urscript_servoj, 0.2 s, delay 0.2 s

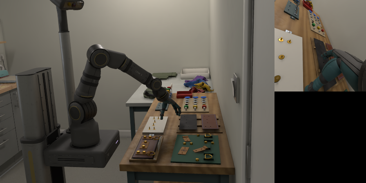R joints 21 17 53 117 -11 18 -9, 434 241 61, 0 -2 -100, 71 71 -2, 81, tips 13 -15 101, 18 93 102, 4 94 103. Torso joints 524. Base. Camera 585 -1309 546, -19 96 -22, 98 19 -6
servoj([0.3706, 0.2965, 0.9297, 2.0481, -0.1989, 0.3069, -0.1574])
rq_move(0)
set_thumb([0.013, -0.015, 0.101])
set_index([0.018, 0.093, 0.102])
set_middle([0.004, 0.094, 0.103])
set_torso([0.524])
set_base([0.000, 0.000, 0.0000])

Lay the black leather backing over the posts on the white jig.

servoj([-0.3105, 0.3304, 0.3156, 1.8760, -0.6156, 0.3578, 0.6653])
set_middle([0.004, 0.093, 0.103])
set_base([0.000, 0.000, -0.0001])
